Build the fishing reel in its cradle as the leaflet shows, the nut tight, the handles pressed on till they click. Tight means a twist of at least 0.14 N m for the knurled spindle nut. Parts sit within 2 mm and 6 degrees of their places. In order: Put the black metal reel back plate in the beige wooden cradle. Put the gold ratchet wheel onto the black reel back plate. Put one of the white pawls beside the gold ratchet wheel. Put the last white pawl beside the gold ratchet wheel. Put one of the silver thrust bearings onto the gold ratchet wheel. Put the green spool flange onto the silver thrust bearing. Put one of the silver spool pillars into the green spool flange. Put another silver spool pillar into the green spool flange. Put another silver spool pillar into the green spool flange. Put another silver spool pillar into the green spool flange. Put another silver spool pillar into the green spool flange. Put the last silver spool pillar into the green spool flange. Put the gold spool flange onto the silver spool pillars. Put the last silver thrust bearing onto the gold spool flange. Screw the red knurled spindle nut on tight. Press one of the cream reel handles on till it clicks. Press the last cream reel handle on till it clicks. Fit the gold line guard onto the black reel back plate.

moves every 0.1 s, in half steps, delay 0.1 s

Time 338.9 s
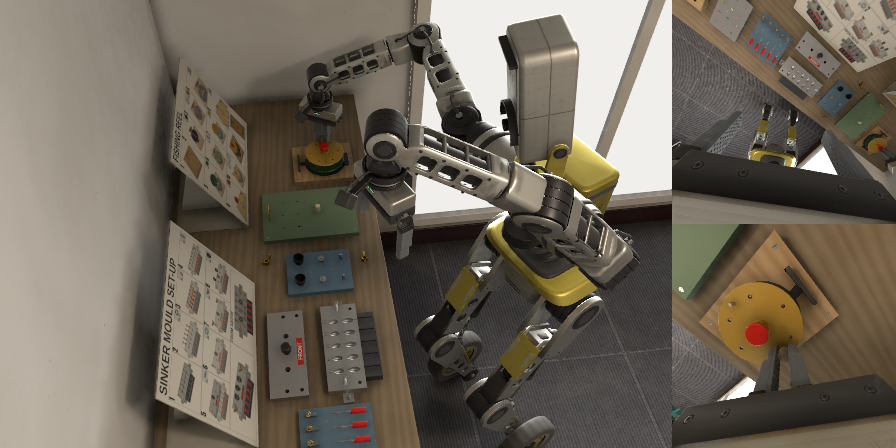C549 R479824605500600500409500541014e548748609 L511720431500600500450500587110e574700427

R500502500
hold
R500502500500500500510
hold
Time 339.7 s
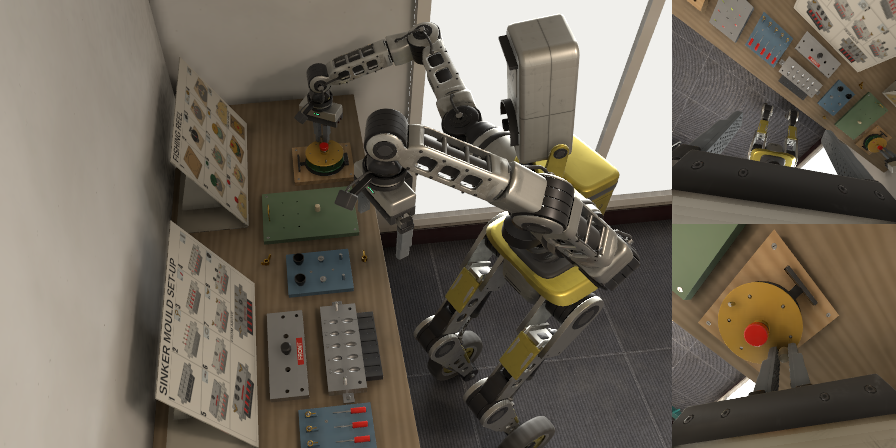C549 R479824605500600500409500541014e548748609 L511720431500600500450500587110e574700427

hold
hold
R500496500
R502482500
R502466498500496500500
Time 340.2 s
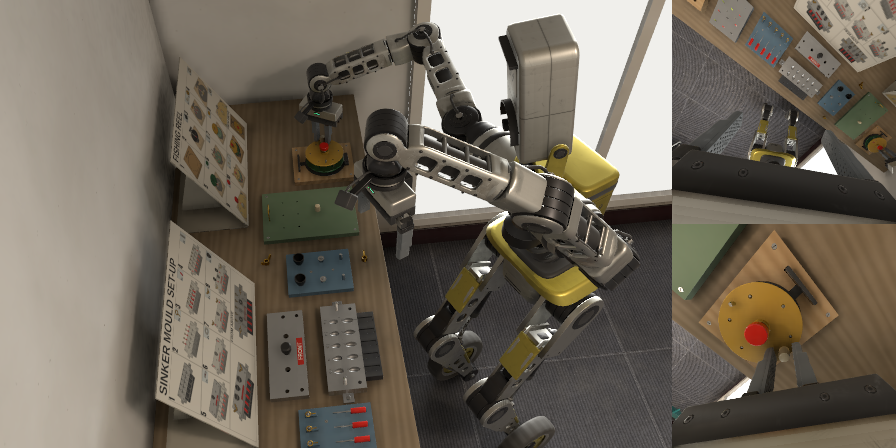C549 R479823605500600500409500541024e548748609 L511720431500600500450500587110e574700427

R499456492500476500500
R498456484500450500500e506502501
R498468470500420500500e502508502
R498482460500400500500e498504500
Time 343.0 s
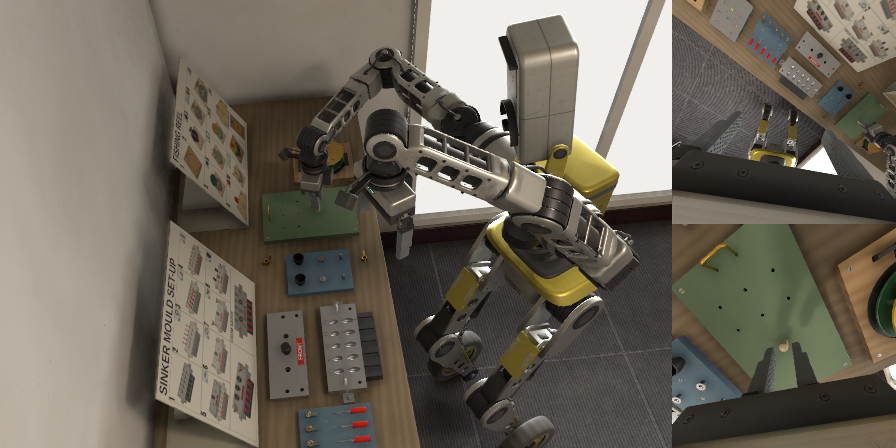C549 R476827547500600501518499598024e523758599 L511720431500600500450500587110e574700427

hold
hold
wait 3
R500504500498500500500
R500510500
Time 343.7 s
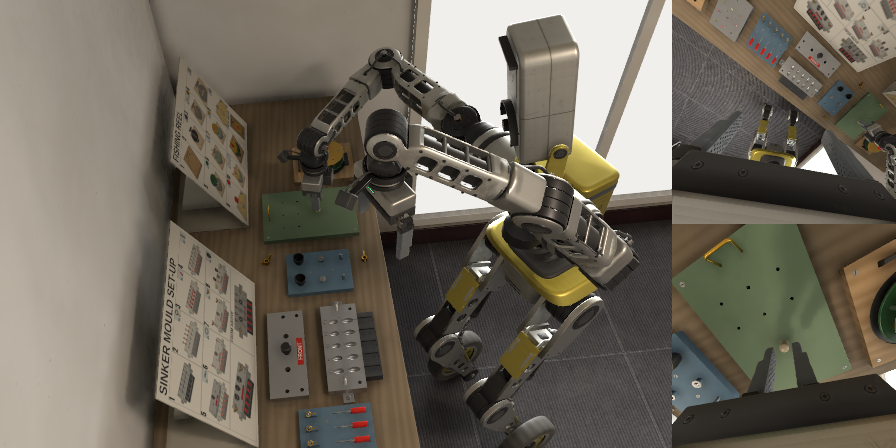C549 R476828547500600500516500599024e523758599 L511720431500600500450500587110e574700427

R500518500
R500522500
R500522500
R500520500
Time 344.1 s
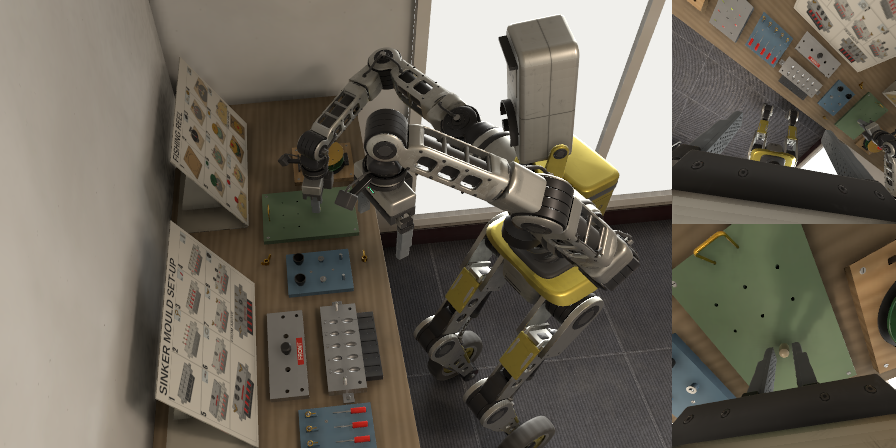C549 R476831547500600500516500599024e523759599 L511720431500600500450500587110e574700427

R500512500
hold
hold
R500500500500500500476
hold
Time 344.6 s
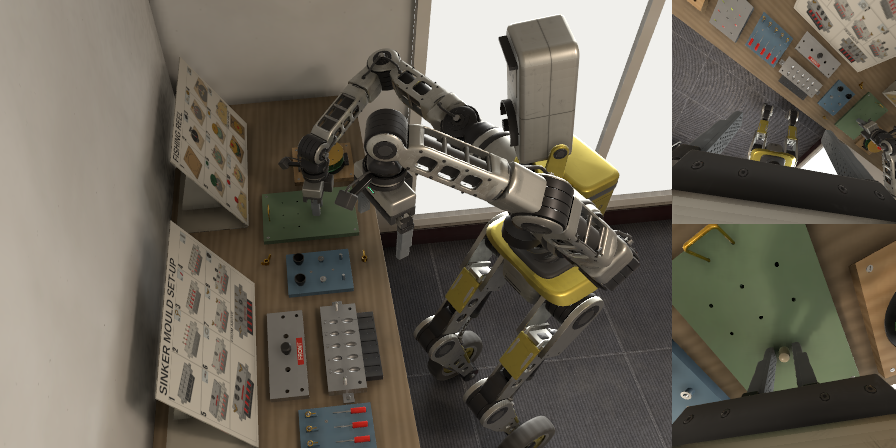C549 R476834547500600500516500599024e522759599 L511720431500600500450500587110e574700427

hold
hold
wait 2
R500486502
R501468506
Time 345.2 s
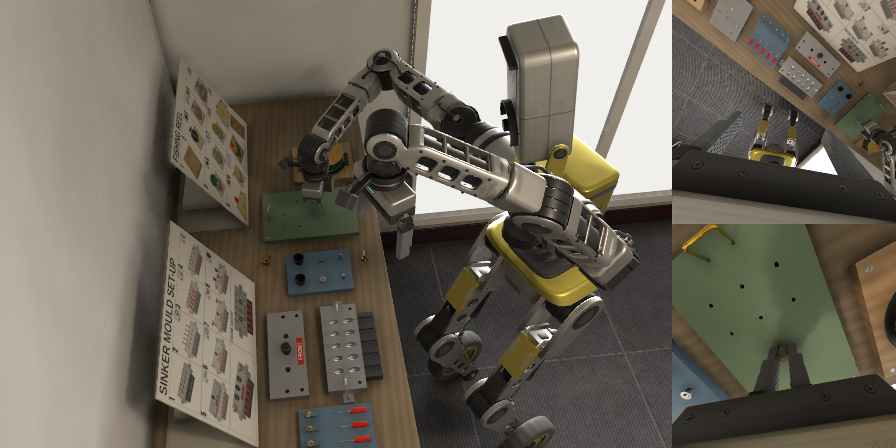C549 R476834547500600500516500599013e522759599 L511720431500600500450500587110e574700427

R504452526
R506442546
R510446567e551476529
R512456581e559480528
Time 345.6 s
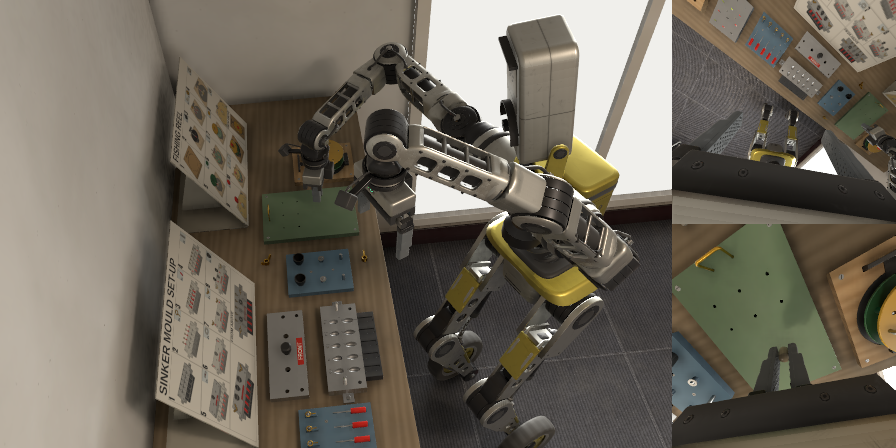C549 R476824552500600499516501599013e527756602 L511720431500600500450500587110e574700427

R513468591e562482526
R513478593
R512492587
R509504576502500500500
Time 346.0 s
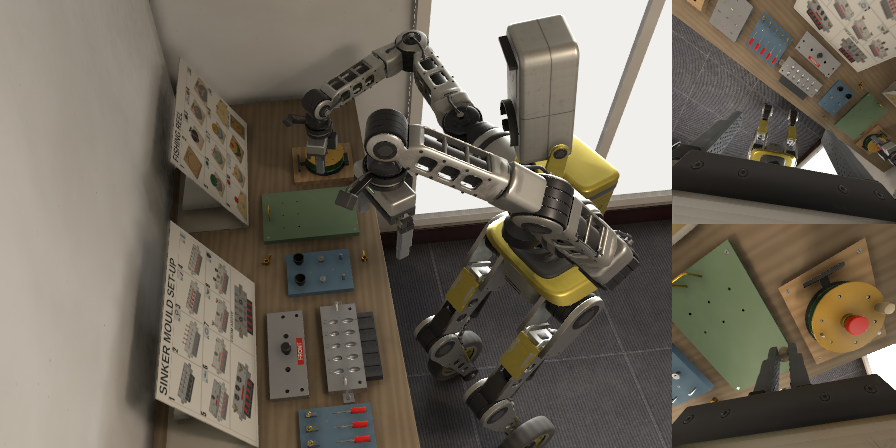C549 R479817571500600499516501599013e541751608 L511720431500600500450500587110e574700427

R507516550
R503522524
R501514508
R500504502
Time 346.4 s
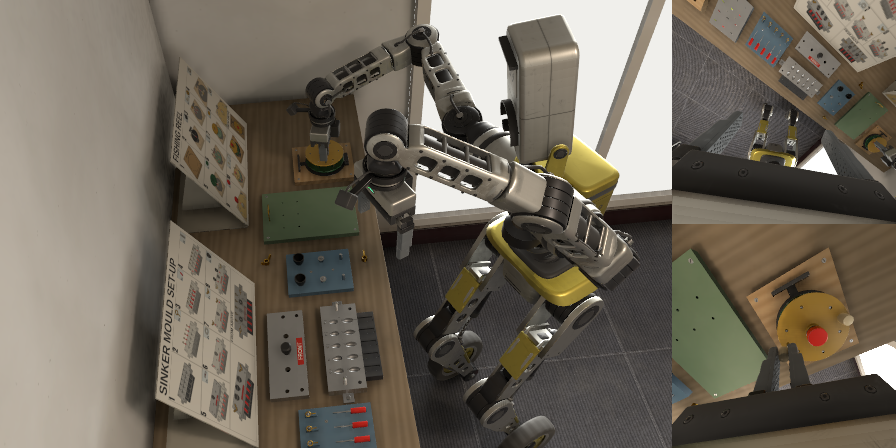C549 R481819582500600500516500599013e546749609 L511720431500600500450500587110e574700427

hold
hold
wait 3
R502506502
R505510505
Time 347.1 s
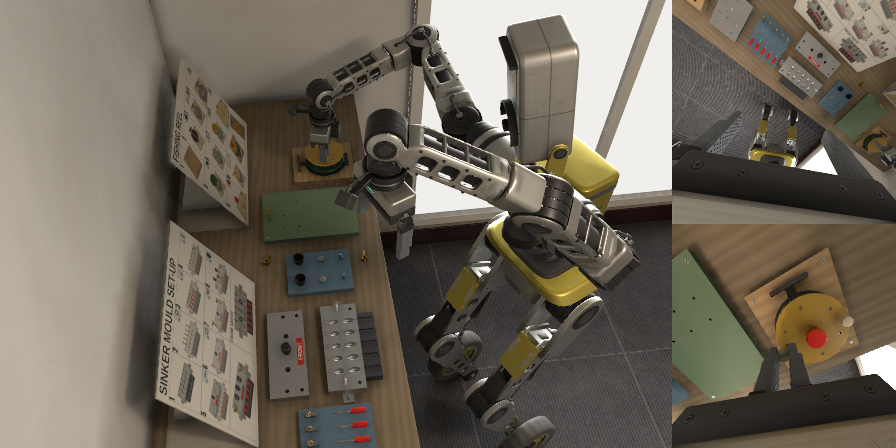C549 R481820583500600500516500599013e546749609 L511720431500600500450500587110e574700427

R505512505
R502512502
R500514500
R500512500
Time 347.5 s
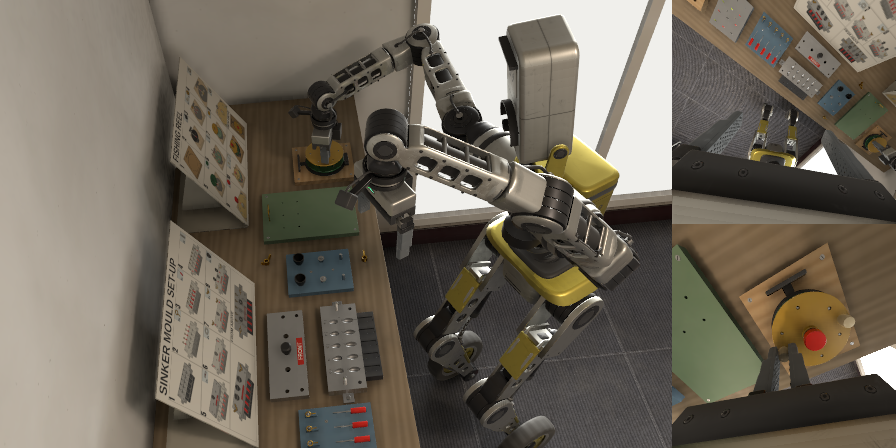C549 R482822583500600500516500599013e547749609 L511720431500600500450500587110e574700427

R500506500
hold
hold
R500504500
R500508500
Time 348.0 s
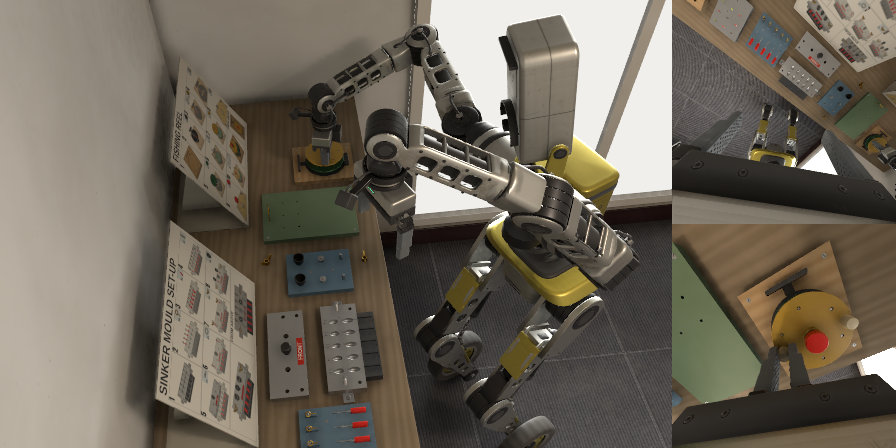C549 R482824583500600500516500599013e546749609 L511720431500600500450500587110e574700427

R500510500
R500512500
R500514500
R500516500
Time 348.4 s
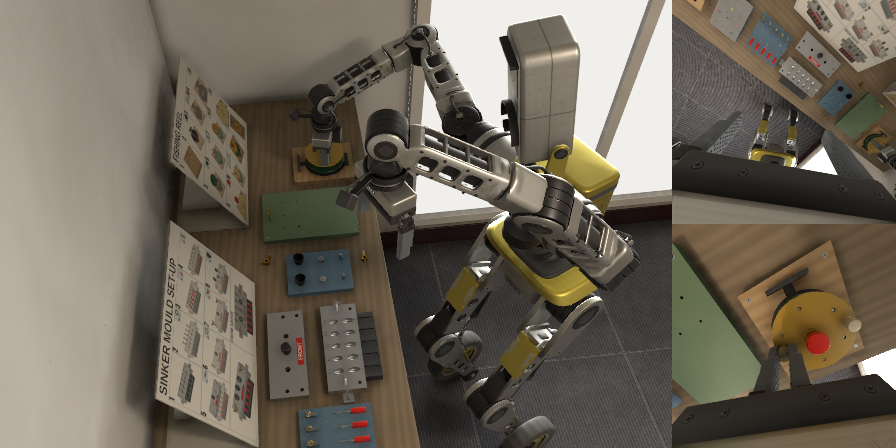C549 R481824583499600500516500599013e546749609 L511720431500600500450500587110e574700427

hold
hold
R500508500
R500502500
R500498500
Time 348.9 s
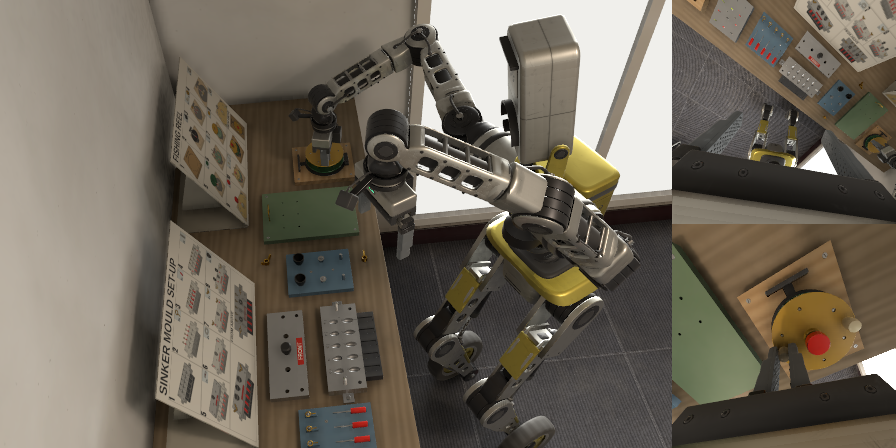C549 R481825583500600500516500599013e546749609 L511720431500600500450500587110e574700427

R502492500
hold
R500496500
hold
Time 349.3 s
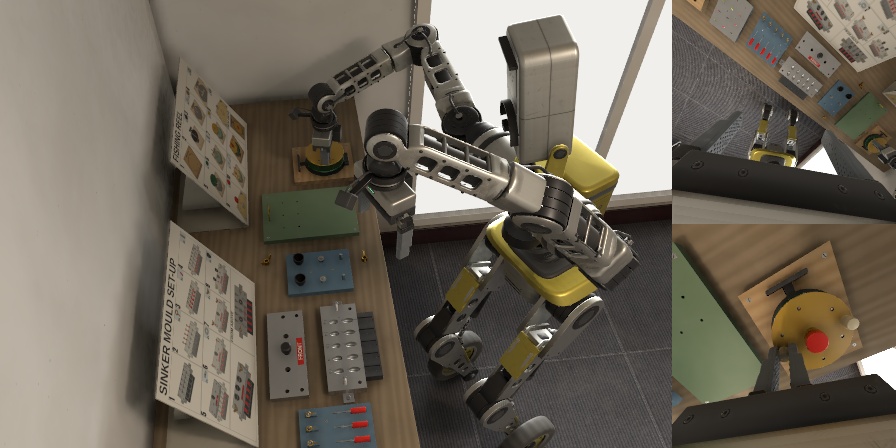C549 R482824583500600500516500599013e546749609 L511720431500600500450500587110e574700427

hold
hold
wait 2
R500502500
R500504500
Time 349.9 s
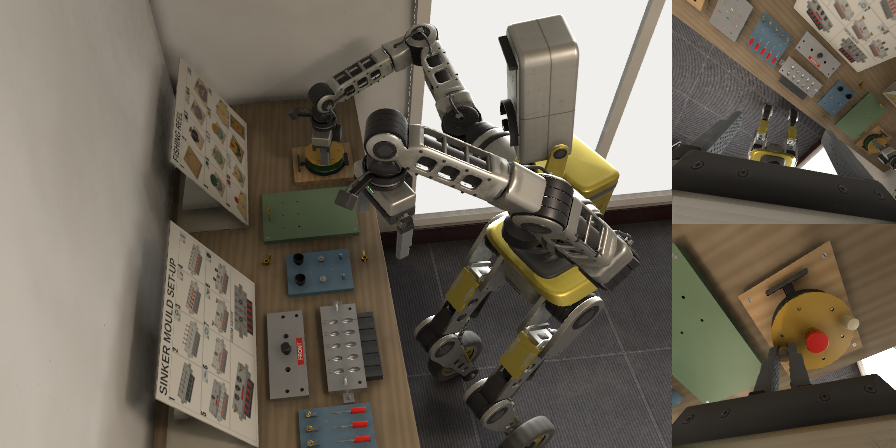C549 R482824583500600500516500599013e546749609 L511720431500600500450500587110e574700427

hold
R500500500500500500510
hold
hold
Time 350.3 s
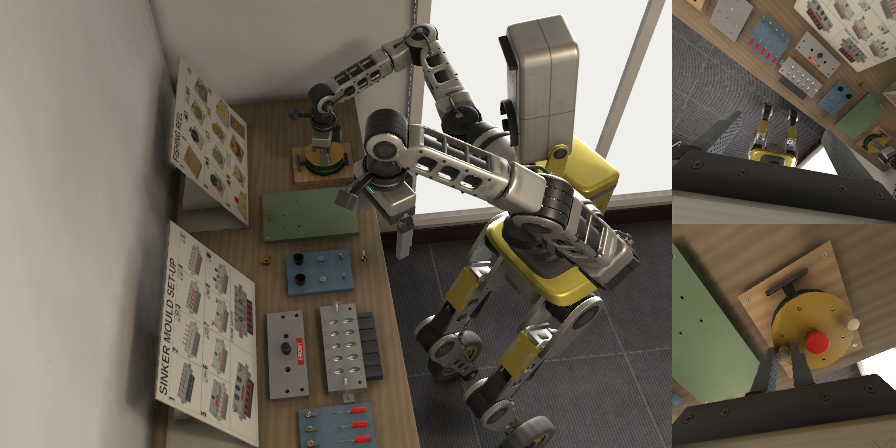C549 R481824583500600500516500599023e546749609 L511720431500600500450500587110e574700427

hold
R500498500
R500484500e507508503
R500466500e508506503
R495452497
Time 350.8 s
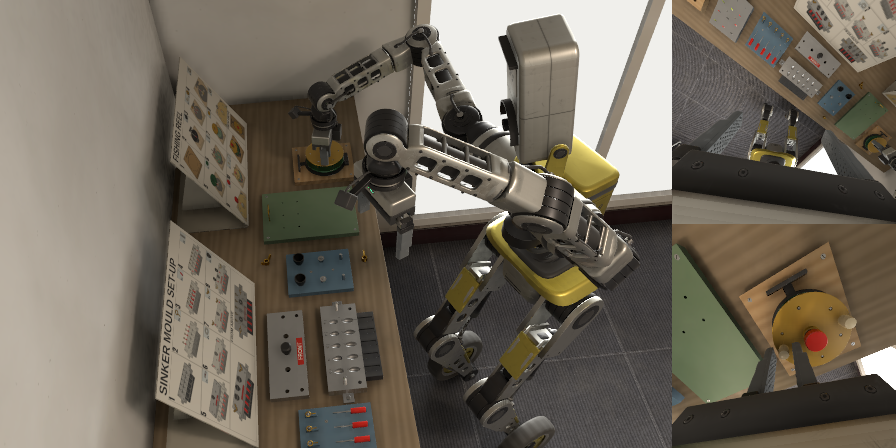C549 R481821583500600500516500599023e547749609 L511720431500600500450500587110e574700427

R488448488500498500500
R469460466500494500500
R448480447500490500500
R434494433500488500500
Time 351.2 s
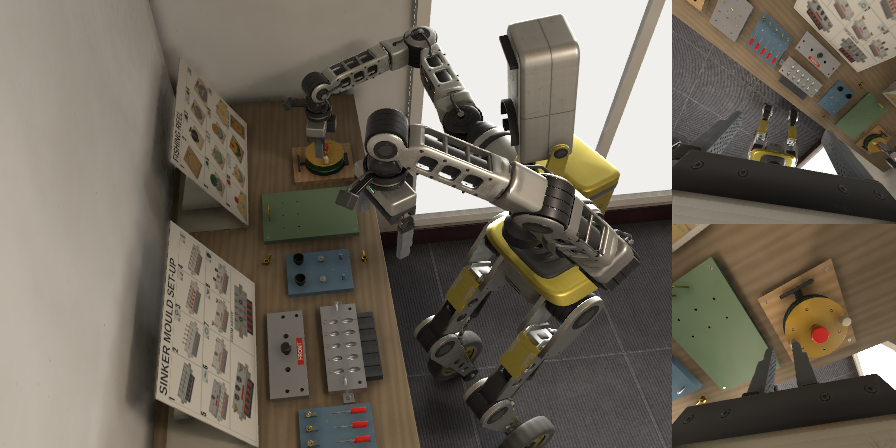C549 R477812578500600500513500599023e544750609 L511720431500600500450500587110e575700427

R427502426500486500522
R426508422502486500500
R427514424502488500500
R427518424500488500500
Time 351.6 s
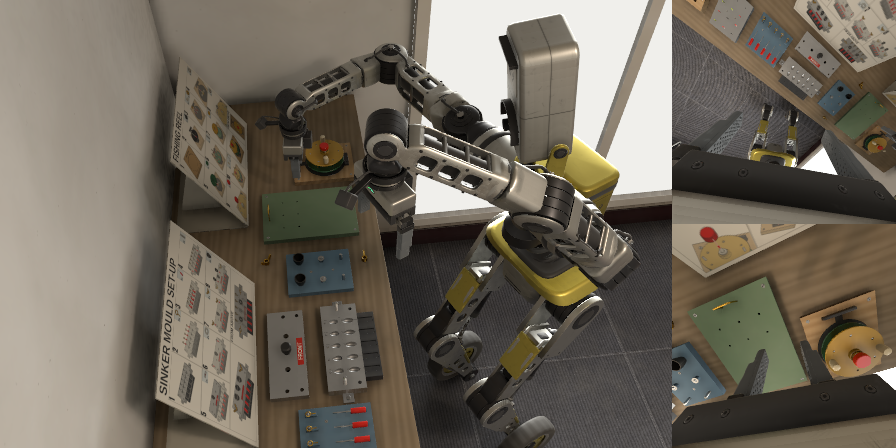C549 R461813562500600500503500600045e525756601 L511720431500600500450500587110e575700427

R427524426500486500500
R432532431500486502500
R441540440500488502500
R462540461500492502500e468514458
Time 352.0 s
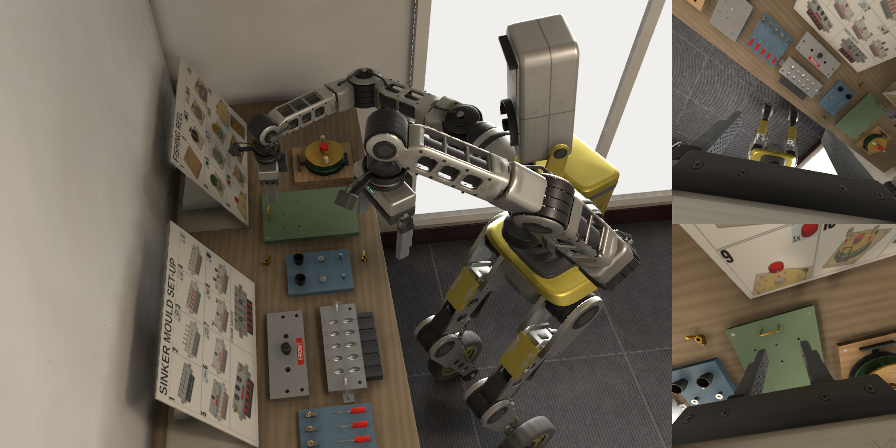C549 R448818548501600500495500600045e509764586 L511720431500600500450500587110e575700427

R481536482500496502500e485506480
R493520495498498502500
hold
hold
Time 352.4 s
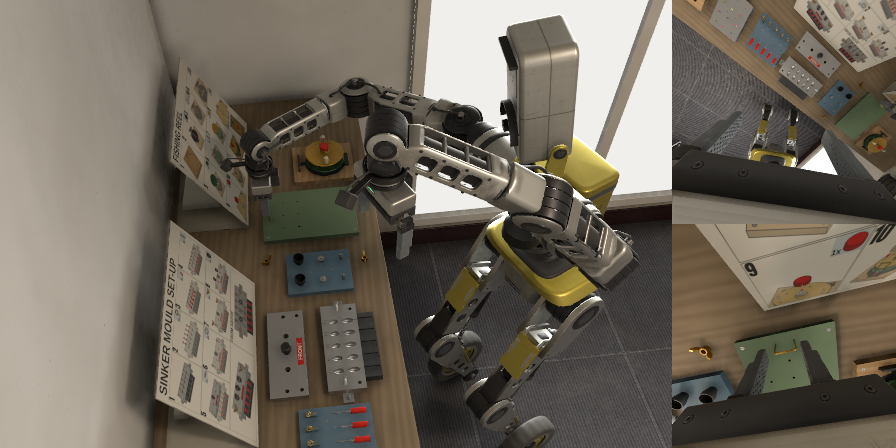C549 R442825542500600500491500600045e504766580 L511720431500600500450500587110e574700427

hold
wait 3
R500504502
R500510502
R500518500
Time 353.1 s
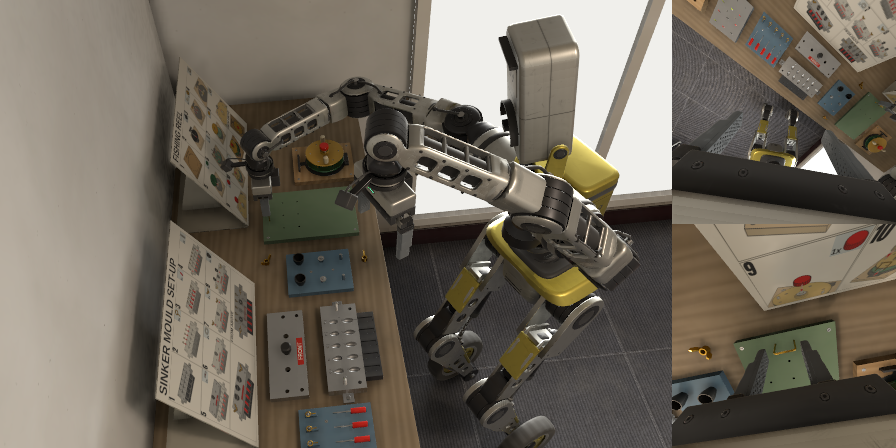C549 R442825543500600500491500600045e504766580 L511720431500600500450500587110e574700427

R500522500
R500522500
R500520500
R500514500
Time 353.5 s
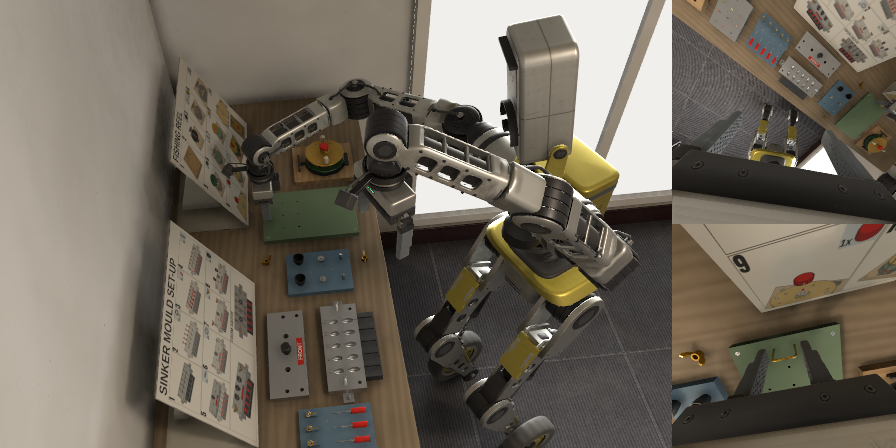C549 R442830543500600500491500600045e504767580 L511720431500600500450500587110e574700427

hold
hold
R500498500500500500460
R500498500500500500460
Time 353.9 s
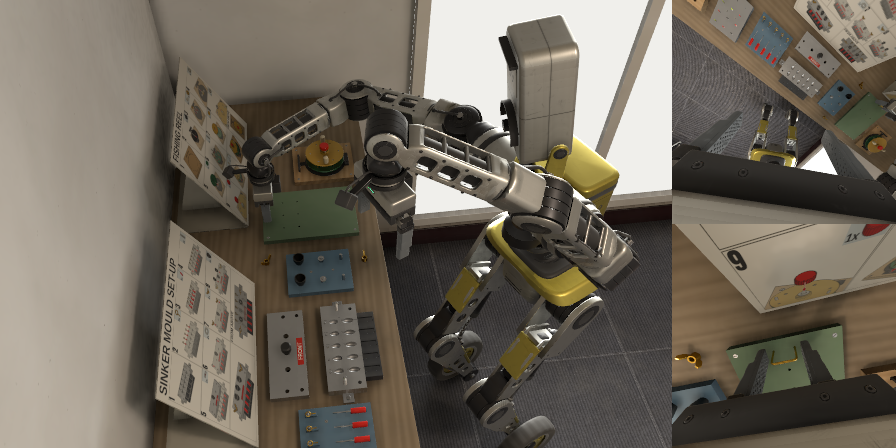C549 R442831543500600500491500600040e504768580 L511720431500600500450500587110e574700427

R500500500500500500490
R500500500500500500490
R500500500500500500490
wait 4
R500490500
R500480500500502500500
R503468504500514500500
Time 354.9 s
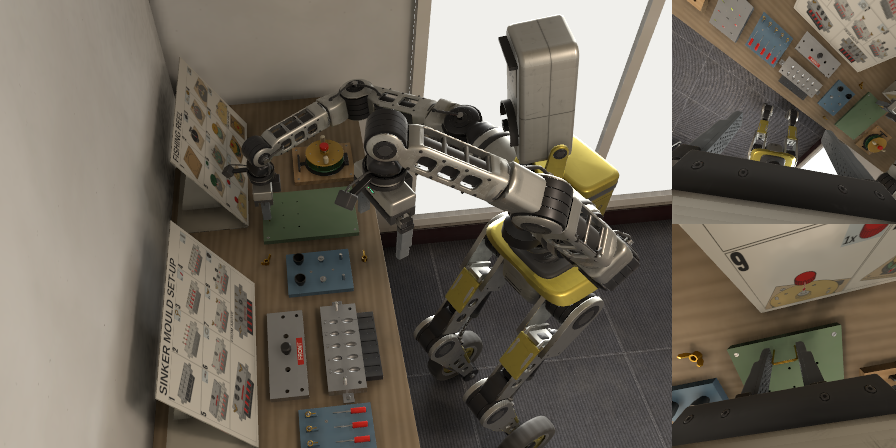C549 R442830543500600500491500600033e504768580 L511720431500600500450500587110e574700427

R509460509500530500500
R528454526500562500500
R547452546500590500500
R561458560500604498500
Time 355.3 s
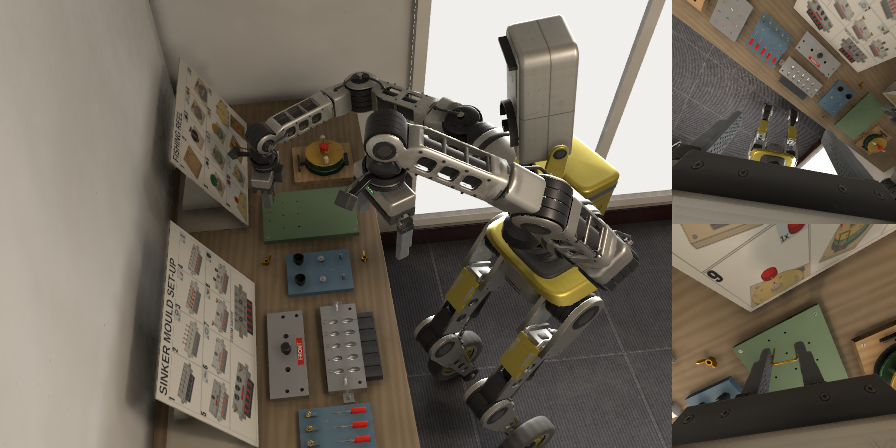C549 R446821547499600500525500597033e507765584 L511720431500600500450500587110e574700427

R566466563498610498500
R568472565500610498500
R570478567500610498500
R570482567500610498500
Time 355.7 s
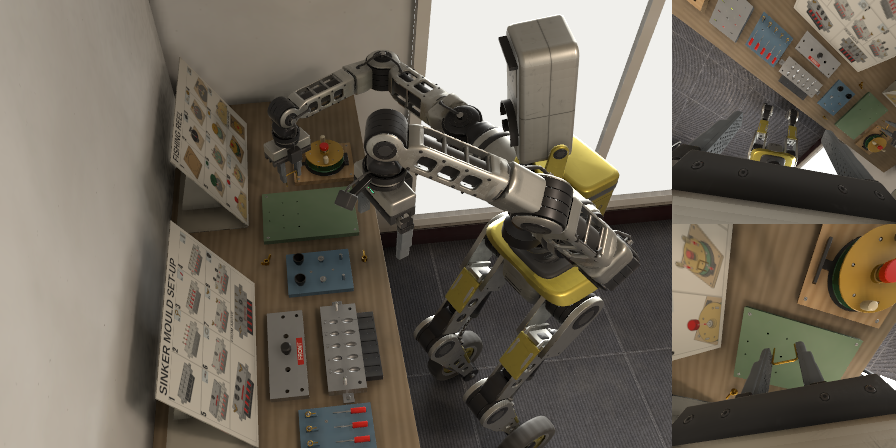C549 R461814561500600500587500549033e520759597 L511720431500600500450500587110e574700427

R570484567500612500500
R570488567500612500500e586470536
R568492567500610500500e587476530
R570496567498610498500
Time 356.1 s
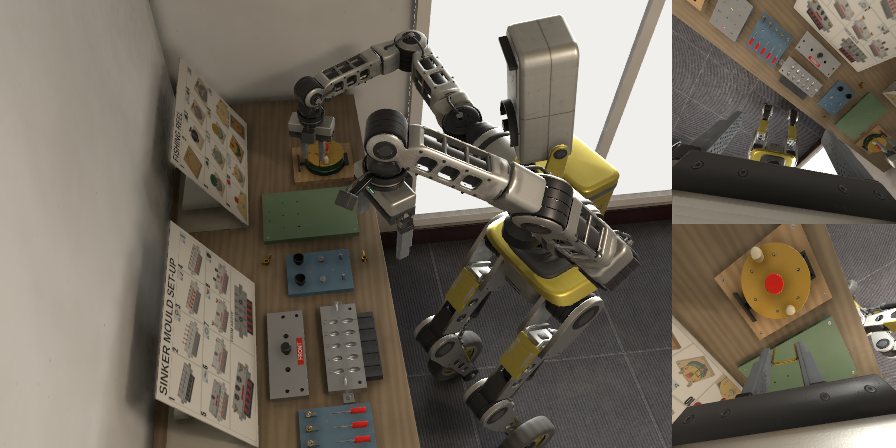C549 R476810575499600500595501468033e538751607 L511720431500600500450500587110e574700427

R570500569498610498500
R568508567500608500500
R561520562502602500500e573480504
R544538542500580498500e547492501
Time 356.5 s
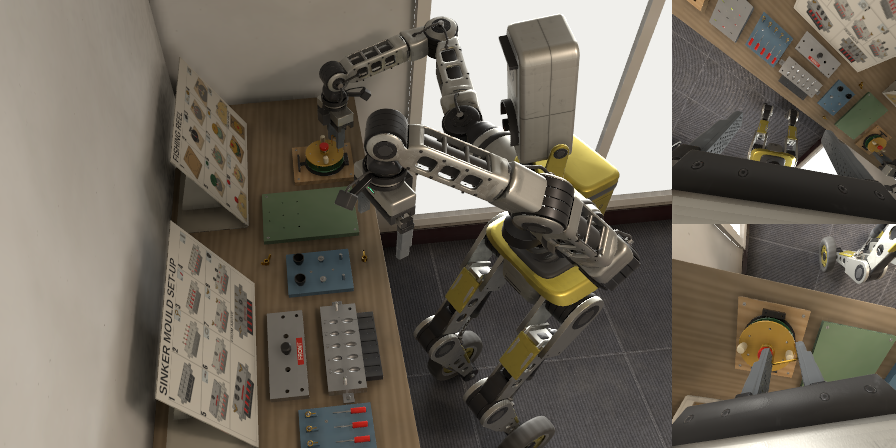C549 R491811590500600500542500409033e557745610 L511720431500600500450500587110e574700427

R525552523500554500500e516500500
R510552511500526500500
R503540504500508500500
R500522500
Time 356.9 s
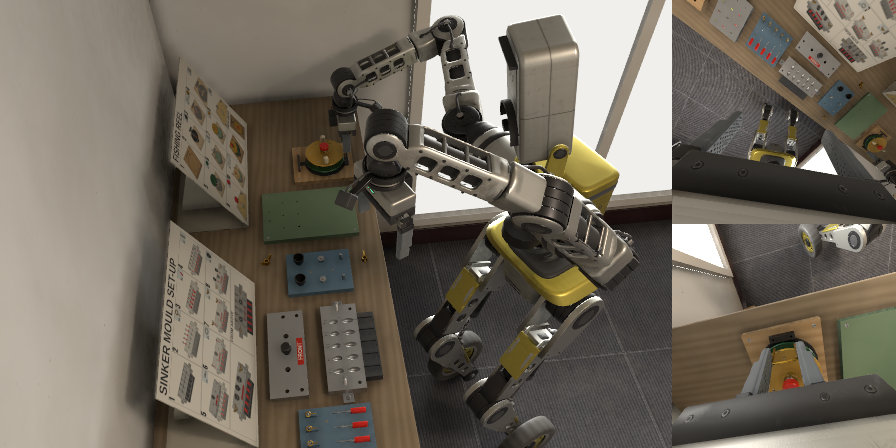C549 R496821595500600500509500400033e563744611 L511720431500600500450500587110e574700427

hold
hold
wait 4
R503506504
R507512505
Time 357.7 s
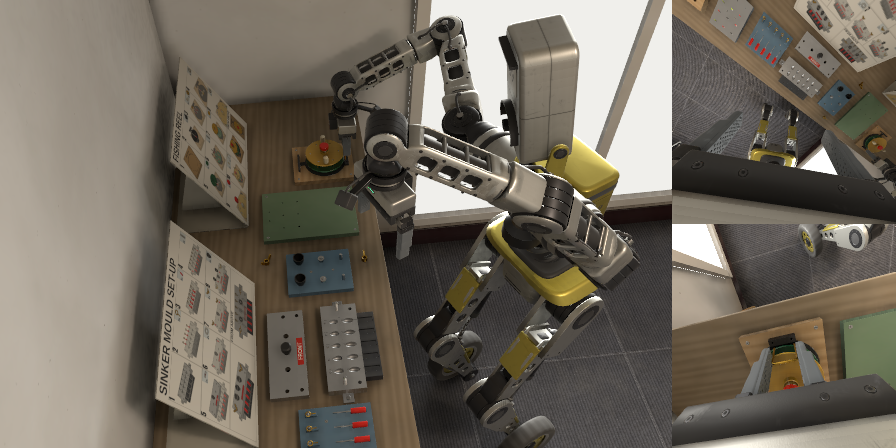C549 R496823595500600500509500400033e562744611 L511720431500600500450500587110e574700427

R507514505
R502512502
R500514500
R500514500
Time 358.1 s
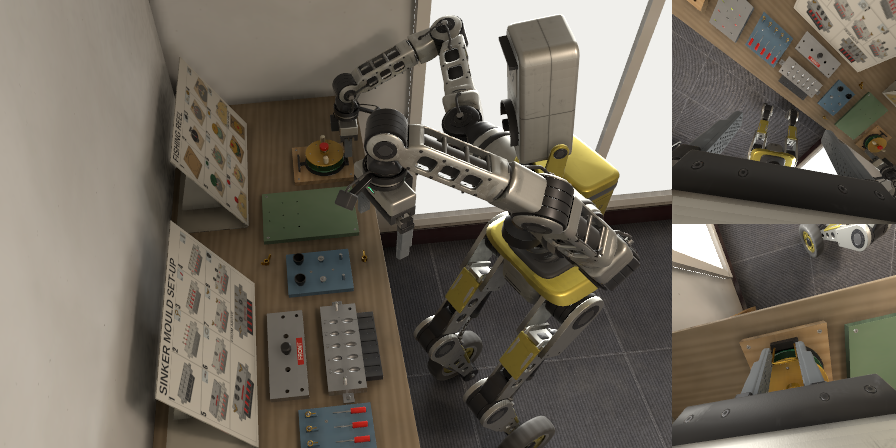C549 R497826595500600500509500400033e562744611 L511720431500600500450500587110e574700427

R500514500
R500512500
hold
R500502500
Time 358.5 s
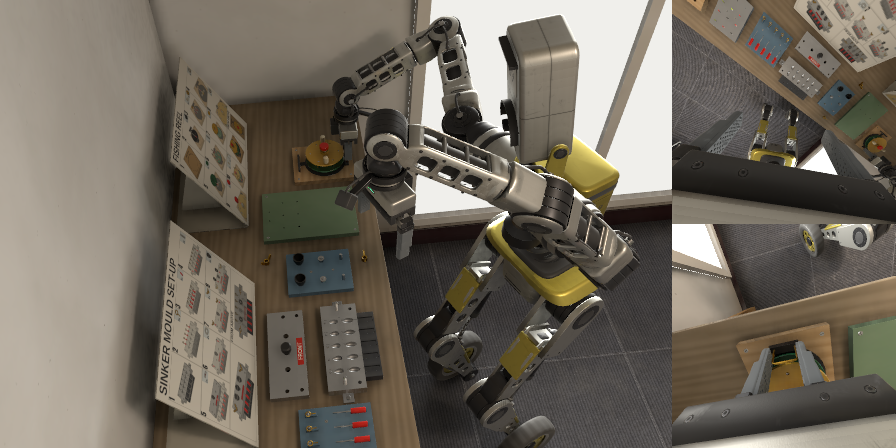C549 R497829595500600500509500400033e561745611 L511720431500600500450500587110e574700427

hold
hold
R500500500500500500510
hold
hold
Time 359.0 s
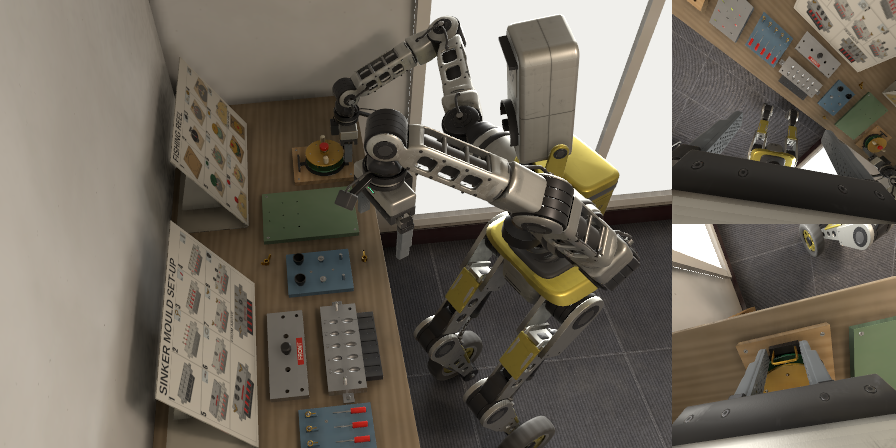C549 R497829595500600500509500400043e561745611 L511720431500600500450500587110e574700427

hold
R500492500
R500476500
R500456500
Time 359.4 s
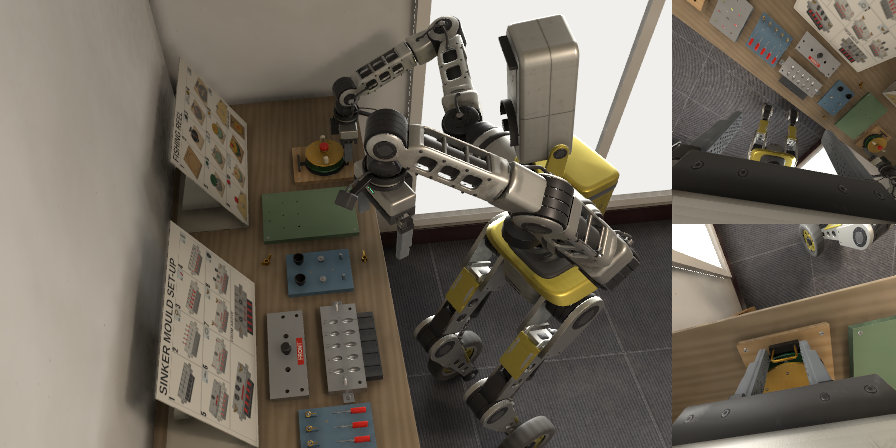C549 R497828595500600500509500400043e561745611 L511720431500600500450500587110e574700427

R500436500e520494499
R500424500e520496499
R500420500e520494499
R500432500
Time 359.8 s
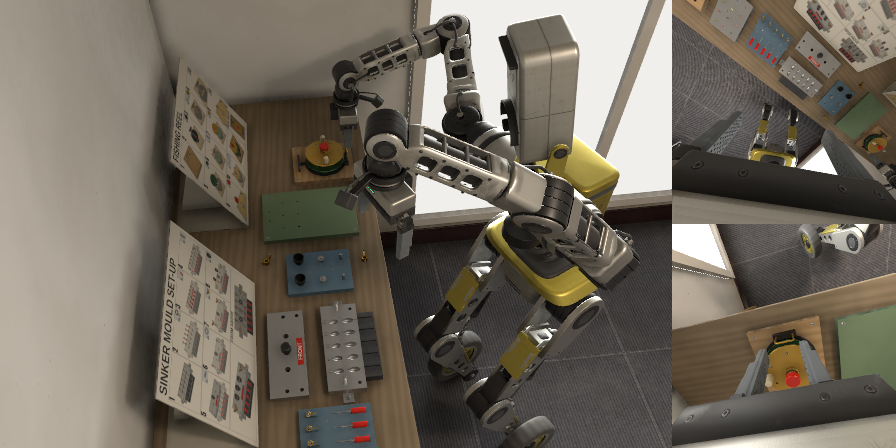C549 R497814595500600500509500400043e565743610 L511720431500600500450500587110e574700427

R500452500
R500472500
R500488500
hold
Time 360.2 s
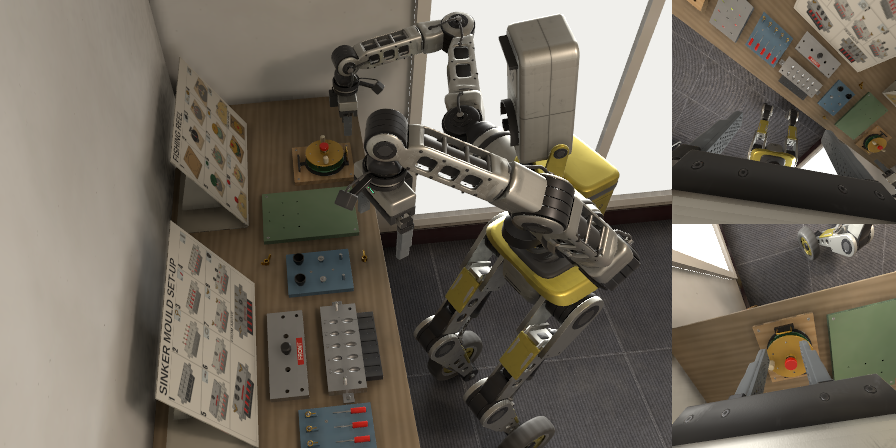C549 R497804595500600500509500400043e567742610 L511720431500600500450500587110e575700427

hold
hold
hold
hold
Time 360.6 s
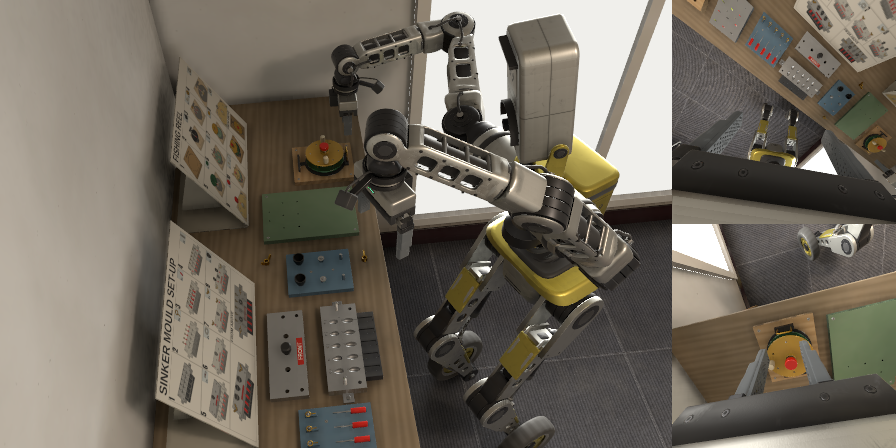C549 R497804595500600500509500400043e567742610 L511720431500600500450500587110e575700427

hold
hold
hold
hold
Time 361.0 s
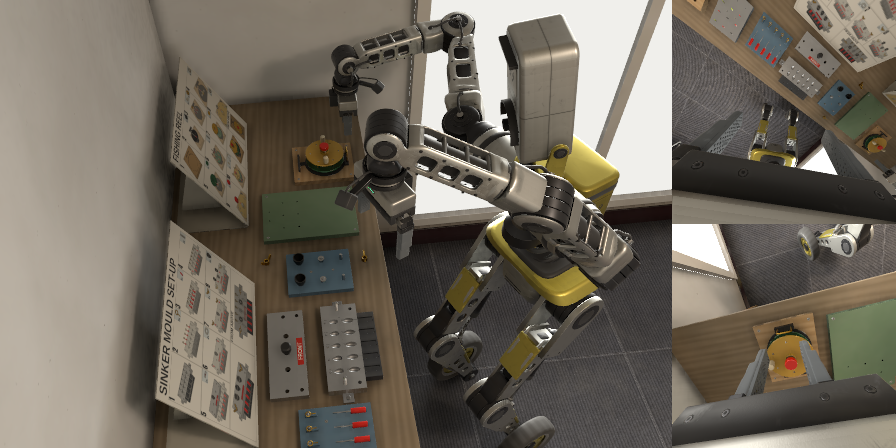C549 R497804595500600500509500400043e567742610 L511720431500600500450500587110e575700427

done
